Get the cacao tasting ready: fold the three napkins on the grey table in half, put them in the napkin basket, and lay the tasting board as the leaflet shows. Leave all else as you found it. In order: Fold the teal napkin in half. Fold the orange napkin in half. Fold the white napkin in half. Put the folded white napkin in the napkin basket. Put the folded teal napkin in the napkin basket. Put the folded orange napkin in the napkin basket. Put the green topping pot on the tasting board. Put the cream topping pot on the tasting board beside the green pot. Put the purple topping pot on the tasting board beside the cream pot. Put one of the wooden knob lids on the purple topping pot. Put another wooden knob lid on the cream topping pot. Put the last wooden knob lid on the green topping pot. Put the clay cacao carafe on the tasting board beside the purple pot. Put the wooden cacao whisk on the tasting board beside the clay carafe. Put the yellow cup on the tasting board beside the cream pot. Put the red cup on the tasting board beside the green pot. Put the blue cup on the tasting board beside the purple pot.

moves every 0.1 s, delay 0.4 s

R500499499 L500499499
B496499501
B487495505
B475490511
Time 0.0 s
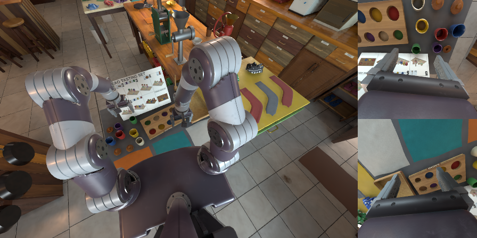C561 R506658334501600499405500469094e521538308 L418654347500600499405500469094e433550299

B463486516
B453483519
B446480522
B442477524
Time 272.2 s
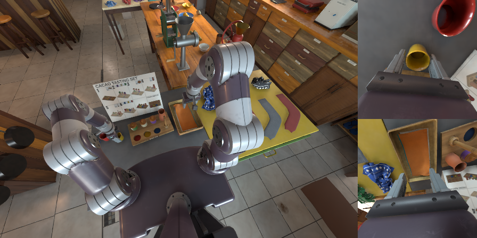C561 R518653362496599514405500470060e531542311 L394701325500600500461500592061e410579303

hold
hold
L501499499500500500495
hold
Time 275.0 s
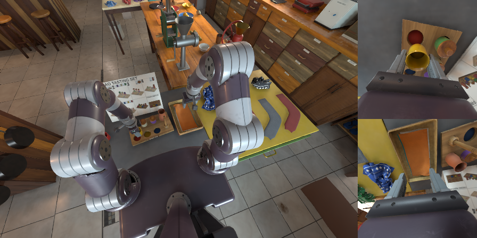C561 R518653362496599514405500470060e531542311 L436687331500600500460500592054e440564306

L504508500
hold
L500501499
hold
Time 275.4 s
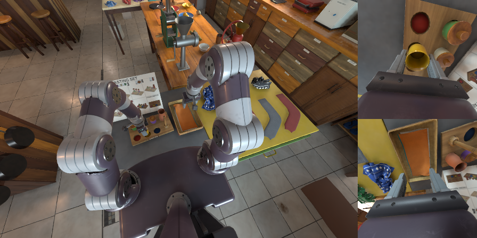C561 R518653362496599514405500470060e530542311 L444690332500600500460500592054e445567308

hold
hold
L500500498
L500502497
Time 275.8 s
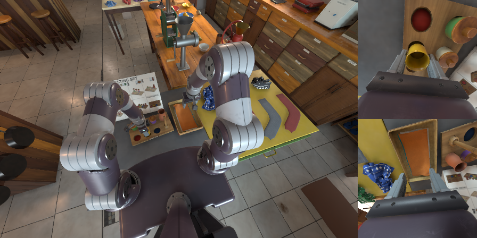C561 R518653362495599514405500470060e531542311 L444692333500600500460500592054e445569309

L500503496
L500503497
L500504498
L500504499
L500503499
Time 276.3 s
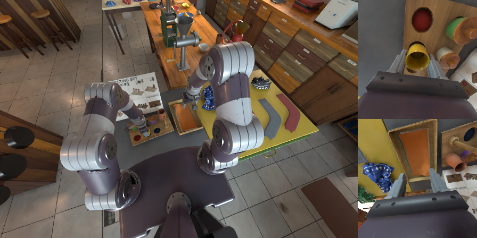C561 R518653362495599514405500470060e531542311 L444693332500600500460500592054e445569309

L500503499
L500503499
L500504499
L500504499
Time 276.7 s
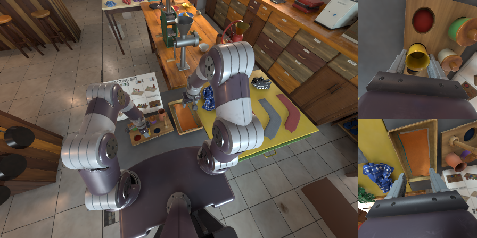C561 R518653362495599514405500470060e531542311 L444695332500600500460500592054e445571310

L500503499
L500503499
L500504499
L500504499
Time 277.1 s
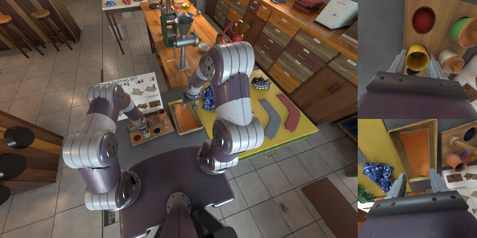C561 R518653362495599514405500470060e531542311 L444697332500600500460500592054e445573311

L500499499
hold
hold
hold
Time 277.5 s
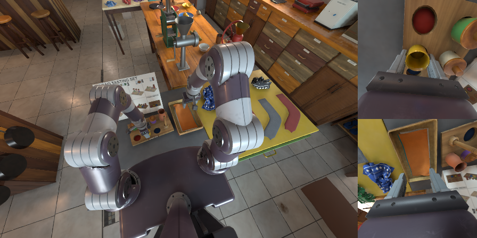C561 R518653362495599514405500470060e530542312 L444698332500600500460500592054e445574312

hold
hold
L500499499500500500512
hold
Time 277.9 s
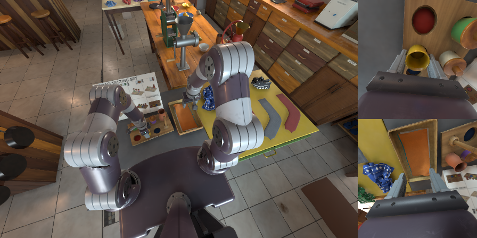C561 R518653362495599514405500470060e531542311 L444698332500600500460500592054e445574311

hold
hold
hold
hold
hold
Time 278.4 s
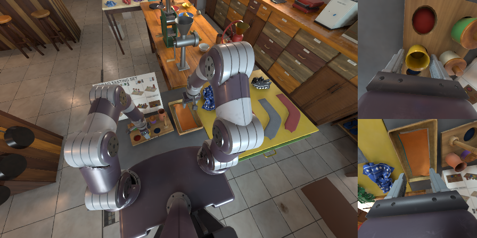C561 R518653362495599514405500470060e531542311 L444698332500600500460500592066e445574311

hold
L499500499
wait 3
L500491499
L500483499
L500480499501501500500
L500481499
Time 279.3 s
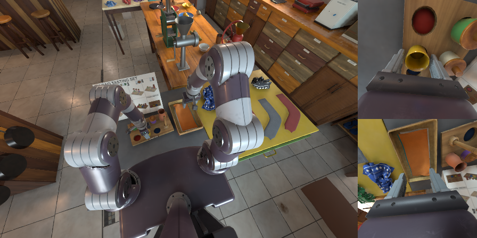C561 R518653362495599514405500470060e531542311 L444698332500600500460500592066e445574311

L500481499
L499482499
L495486499
L489490498
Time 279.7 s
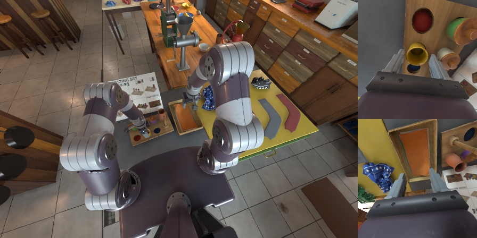C561 R518653362495599514405500470060e531542311 L444691332500600501461499592066e445567308

L482493498
L476495497
L468496497
L461498496500500500503
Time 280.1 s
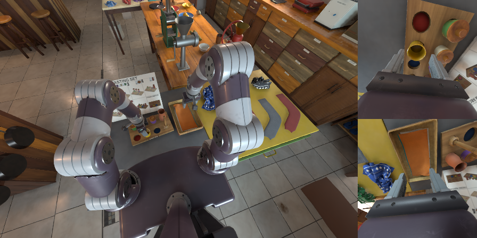C561 R518653362495599514405500470060e530542311 L442685331500600501461499592066e444562305

L458499496
L457499496500500501500
L457499496
L457499496
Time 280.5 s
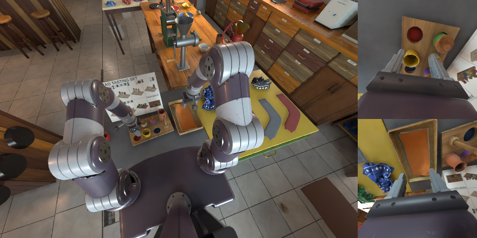C561 R518653362495599514405500470060e531542311 L429683330501600501461500592069e435562303

L458498496
L458499495
L458499496
L457499496499500501503
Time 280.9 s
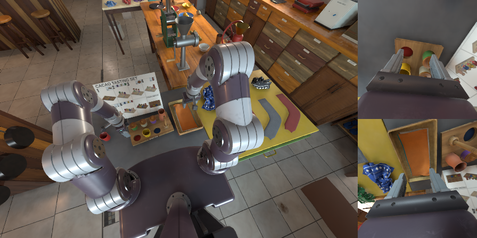C561 R518653362495599514405500470060e531542311 L411683329501600501461500592069e424563301

L458498496
L459499496
L462502496
L466506497
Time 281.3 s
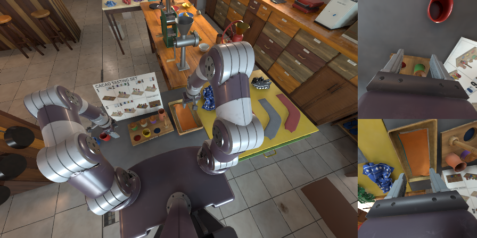C561 R518653362495599514405500470060e531542311 L391683327501600500461500592072e413565298

L473511498
L480514498
L487512498
L491508498
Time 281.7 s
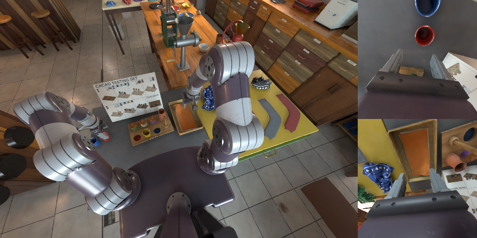C561 R518653362495599514405500470060e531542311 L377684326501600500461500592072e404570296

L496503499
hold
hold
hold
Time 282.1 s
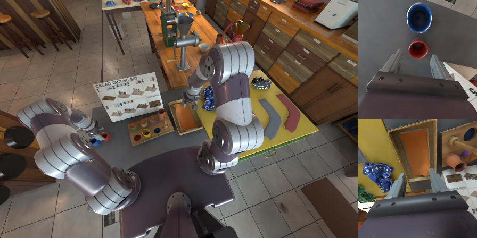C561 R518653362496599514405500470060e531542311 L370689325501600500461500592072e400576296

hold
hold
L502499500
hold
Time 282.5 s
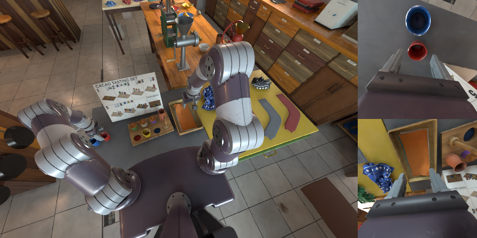C561 R518653362496599514405500470060e531542311 L370689325500600500461500592072e400576296

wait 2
L500503499
L500508499
L500513499
L500515499501499501495
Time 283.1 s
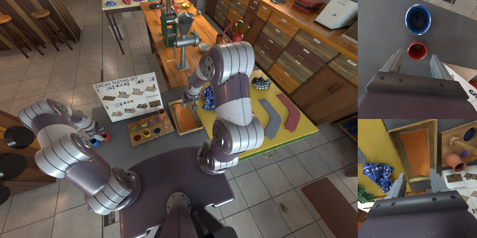C561 R518653362496599514405500470060e531542311 L370689325500600500461500592072e400576296

L500517499
L501516498
L500512499
L500507499
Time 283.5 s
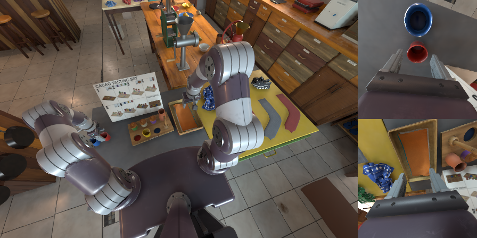C561 R518653362496599514405500470060e531542311 L370695325500600500461500592067e399580297

L501503499
hold
hold
hold
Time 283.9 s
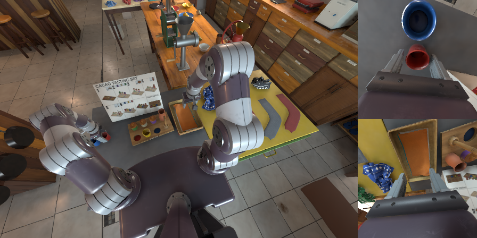C561 R518653362496599514405500470060e531542311 L369701325500600501460499592067e398585298

L501499500500500500495
hold
L501499499500500500495
L500498499
L500498499500500500495
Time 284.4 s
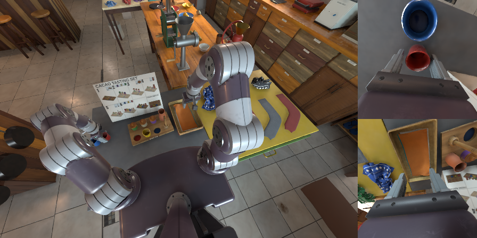C561 R518653362496599514405500470060e531542311 L370701325500600501460499592062e398585298

hold
L501499500500500500495
hold
hold
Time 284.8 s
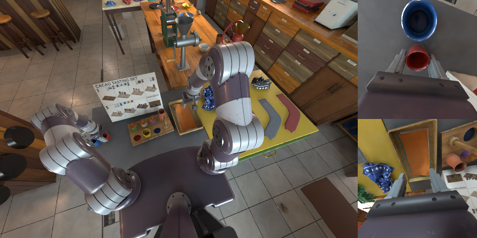C561 R518653362496599514405500470060e531542311 L369701325500600500460500592055e398585298

L501499499
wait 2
L501492499
L501485499
L502478499
L505474499
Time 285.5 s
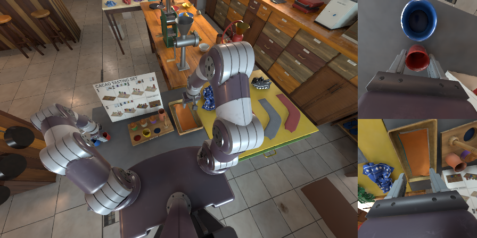C561 R518653362496599514405500470060e531542311 L369701325500600500460500592054e398585298

L511475499
L518480499499501500500
L524487498
L527493497
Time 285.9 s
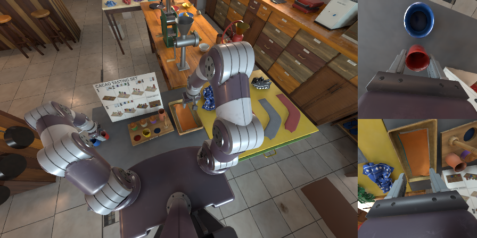C561 R518653362496599514405500470060e531542311 L370693325500600501460499592054e400578296

L529497497
L530499497
L529499496
L529499496
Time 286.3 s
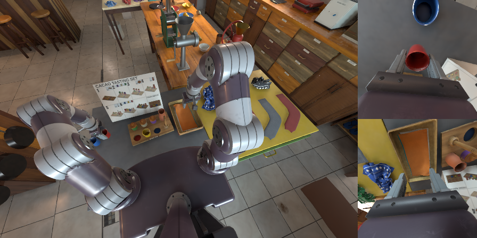C561 R518653362496599514405500470060e531542311 L379687325499600500461500592054e405571296

L530499497
L530499497
L530499496
L530500496
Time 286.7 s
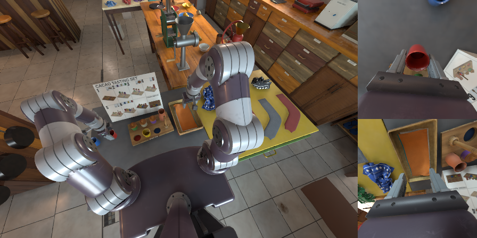C561 R518653362496599514405500470060e531542311 L391687324499600500461500592054e412568298

L529499497
L529499497
L529499500
L529499501
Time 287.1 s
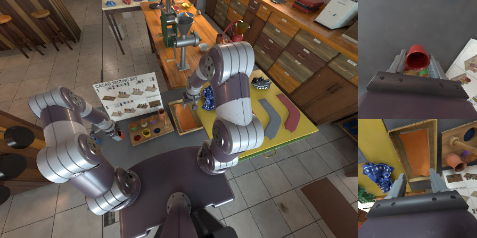C561 R518653362496599514405500470060e531542311 L404687323499600500461500592054e418565299

L529500503
L528501503
L523505503
L517508501
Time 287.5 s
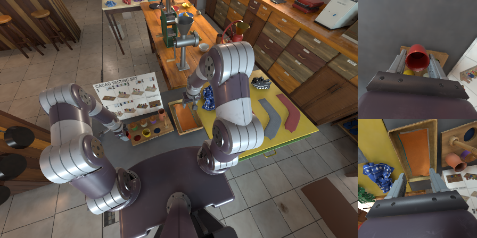C561 R518653362496599514405500470060e531542311 L417687323499600500461500592054e426564301

L510510500
L505508499
L502504499
hold
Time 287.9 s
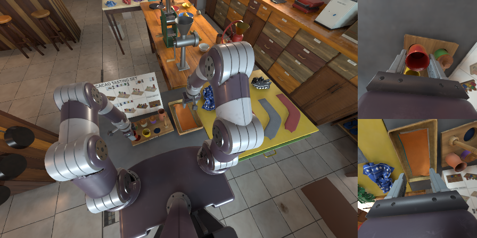C561 R518653362496599514405500470060e531542311 L425689324499600499461500592054e432565304

hold
L500499499
hold
L499500499
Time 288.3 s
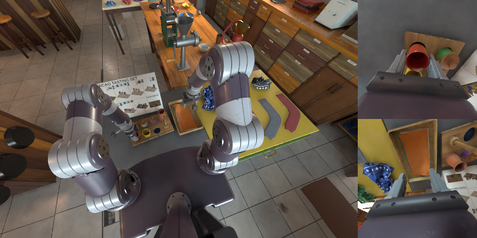C561 R518653362496599514405500470060e531542311 L427692324499600499461500592054e433567305

hold
L499499499
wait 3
L501500499
L501502500
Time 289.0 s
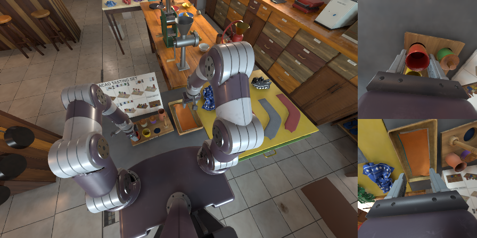C561 R518653362496599514405500470060e531542311 L427692324499600499461500592054e433568305

L501503500
L501503500
L501503499501500500500
L501503499
L500503499
L500503499
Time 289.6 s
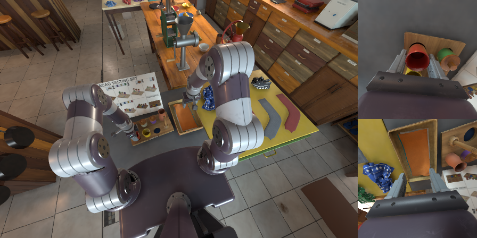C561 R518653362496599514405500470060e531542311 L427693324499600499461500592054e433569306

L500504499
L500503499
L500503499
L500503499
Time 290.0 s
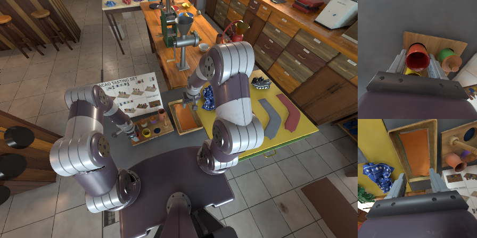C561 R518653362496599514405500470060e531542311 L427695324500600500461500592054e432570307

L500504499
L501503499
L501503499
L500499499
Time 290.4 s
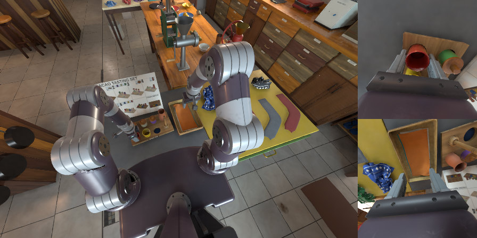C561 R518653362496599514405500470060e531542311 L427697324500600500461500592054e432572307

hold
hold
hold
hold
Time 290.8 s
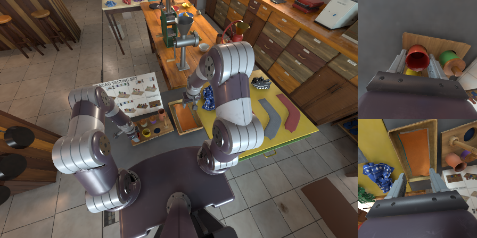C561 R518653362496599514405500470060e531542312 L427698325500600500461500592054e432573308

hold
L500499499500500500511
hold
hold
hold
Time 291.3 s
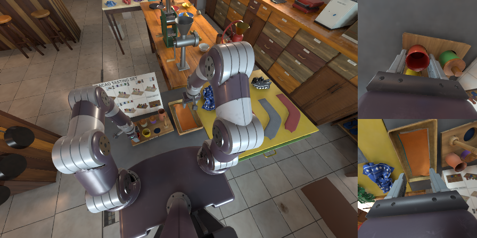C561 R518653362496599514405500470060e531542311 L427698324499600500461500592054e432573308

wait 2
L501492499
L501485499
L501482499
L500482499
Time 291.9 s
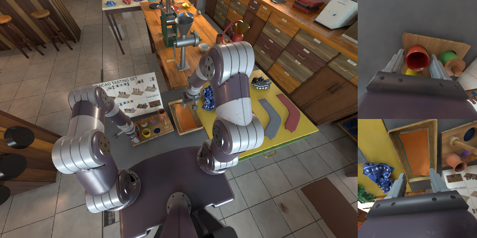C561 R518653362496599514405500470060e531542311 L427698324500600500461500592065e432573308

L500482500
L499483499
L494486499
L489490498
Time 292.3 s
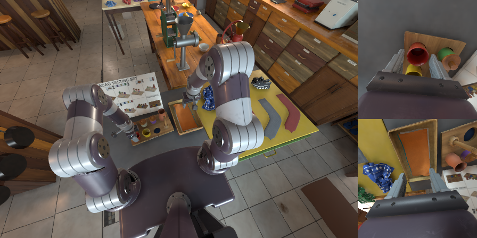C561 R518653362496599514405500470060e531542311 L427691324499600500461499592065e433567305

L482493497
L476495497
L468496496
L462498495500500500503
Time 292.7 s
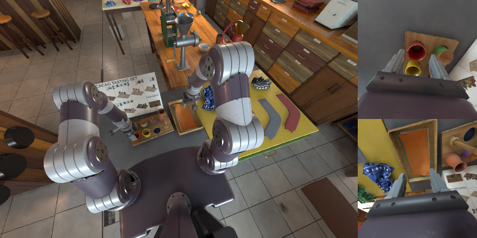C561 R518653362495599514405500470060e531542312 L424685324500600500461500592065e432562302

L459498494
L458498494
L458498494
L458499494
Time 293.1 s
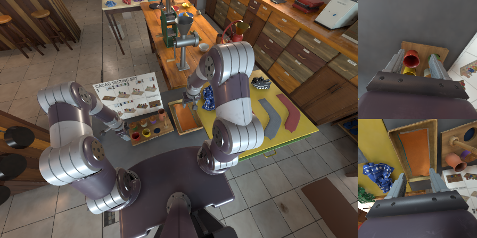C561 R518653362495599514405500470060e531542311 L412684323500600500461500592068e423562299

L457498495
L458498494499500501503
L458498494
L458499495
